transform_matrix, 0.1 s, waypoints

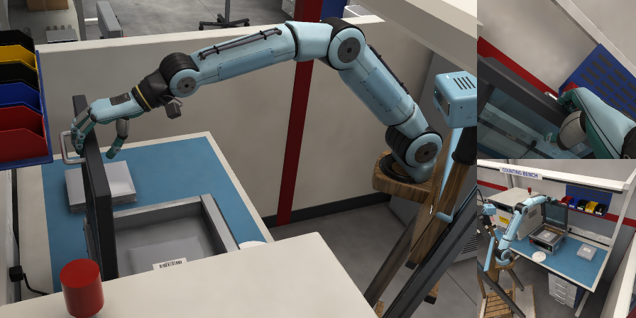R 790 556 1402, 29 29 -91, 65 64 41, 48, tips 15 16 125, 21 79 125, 4 79 125, -12 80 122, -28 84 109. Camera 185 1244 2016, 31 -75 -58, -91 -41 5
matrix: -0.707 0.647 0.286 0.790 0.707 0.644 0.292 0.556 0.005 0.409 -0.913 1.402; gripper: 0.048; thumb: 0.015 0.016 0.125; index: 0.021 0.079 0.125; middle: 0.004 0.079 0.125; ring: -0.012 0.080 0.122; little: -0.028 0.084 0.109

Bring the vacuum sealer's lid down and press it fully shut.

matrix: -0.704 0.649 0.288 0.754 0.710 0.641 0.290 0.520 0.003 0.409 -0.913 1.396; gripper: 0.029; thumb: 0.016 0.030 0.122; index: 0.021 0.071 0.124; middle: 0.004 0.076 0.125; ring: -0.012 0.079 0.121; little: -0.028 0.082 0.109
